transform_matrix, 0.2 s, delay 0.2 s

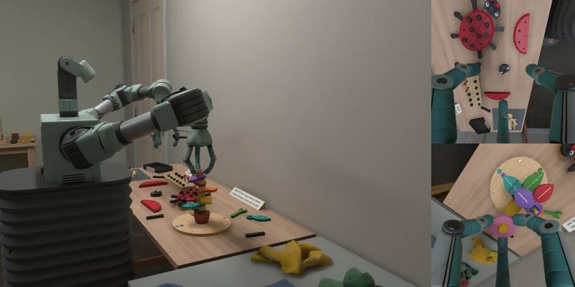R 435 -190 232, 0 0 -100, 96 27 0, 34, tips 0 -25 145, 22 12 145, -23 12 146. L 426 202 266, 0 0 -100, -84 -55 0, 81, tips 0 48 147, 42 -24 146, -42 -24 147. Base. Camera -71 -1409 549, 42 89 -17, 91 -42 1
right matrix: -0.270 0.963 0.002 0.435 0.963 0.270 0.002 -0.190 0.001 0.002 -1.000 0.232; gripper: 0.034; thumb: 0.000 -0.025 0.145; index: 0.022 0.012 0.145; middle: -0.023 0.012 0.146
left matrix: 0.546 -0.838 0.002 0.426 -0.838 -0.546 0.000 0.202 0.001 -0.001 -1.000 0.266; gripper: 0.081; thumb: 0.000 0.048 0.147; index: 0.042 -0.024 0.146; middle: -0.042 -0.024 0.147
base: 0.000 0.000 0.000

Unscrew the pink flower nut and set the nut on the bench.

right matrix: -0.004 1.000 -0.002 0.386 1.000 0.004 0.004 -0.276 0.004 -0.002 -1.000 0.157; gripper: 0.019; thumb: 0.000 -0.007 0.137; index: -0.004 -0.001 0.131; middle: 0.004 -0.001 0.131
left matrix: 0.546 -0.838 0.001 0.426 -0.838 -0.546 0.000 0.201 0.000 -0.001 -1.000 0.266; index: 0.042 -0.024 0.147; middle: -0.043 -0.024 0.147
